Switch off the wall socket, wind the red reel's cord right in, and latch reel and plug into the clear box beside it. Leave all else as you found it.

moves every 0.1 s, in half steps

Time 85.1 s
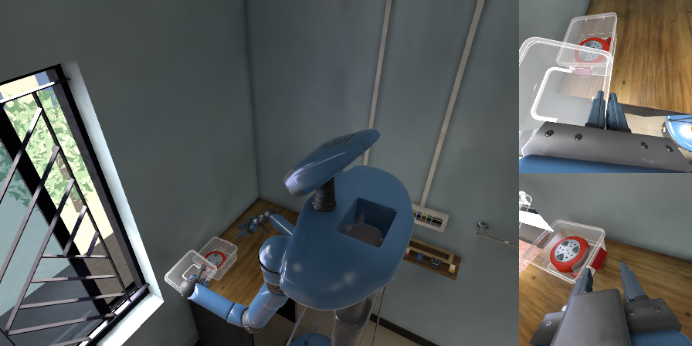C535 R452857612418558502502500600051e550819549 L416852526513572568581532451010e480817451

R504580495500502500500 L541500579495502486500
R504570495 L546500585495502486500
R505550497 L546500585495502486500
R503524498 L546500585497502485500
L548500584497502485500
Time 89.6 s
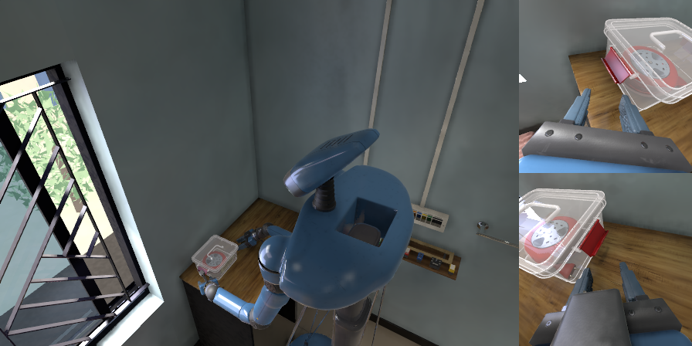C535 R448879609418557503504500600051e546817551 L408879546463557573589501545052e487819454

hold
hold
hold
R479504505 L486506515502500499500
R461508511500502497500 L473508527
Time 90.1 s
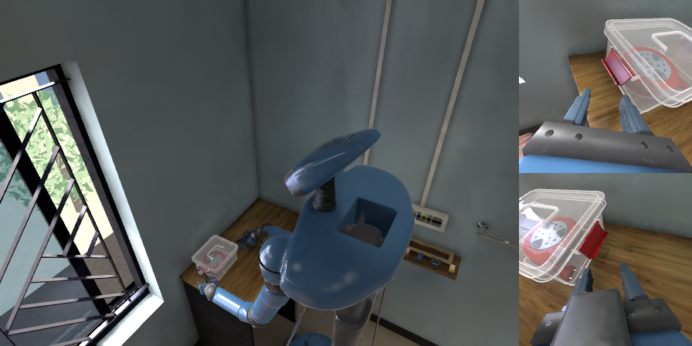C535 R445880610418557504504500600051e544816552 L406880548463557574589500545052e485818456

R457504516 L467506529
R467502516 L470502524
R482496513 L481496511
R494490509 L490490500500498500500
R504482509 L494482492
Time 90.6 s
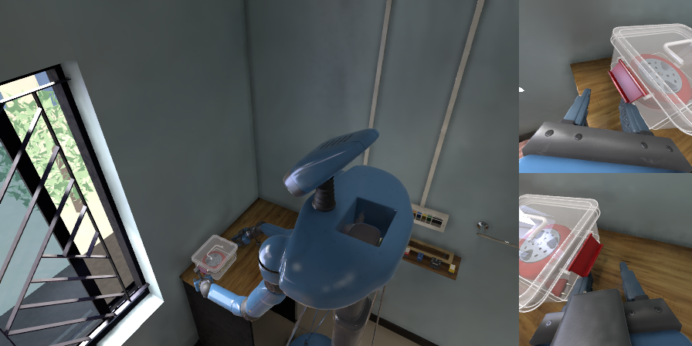C535 R439879614419558504505500600051e537812558 L400879552463557573589500545052e478815462

R509476513 L493476487
R511468512 L492468486
R511464512 L494464485
R507462507 L495462489
R504464502 L498464494
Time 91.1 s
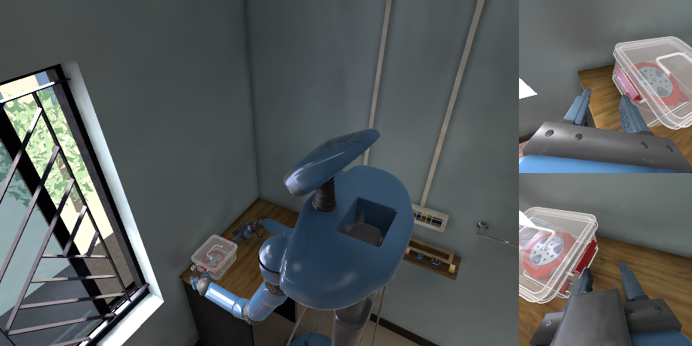C535 R441870616419558504505500600051e540814557 L398870549463557573589500545052e481816458

R499470498 L503470500
R495476493 L505476507
R493484487 L507484513
R490492485 L509492516
R487496482 L511496519
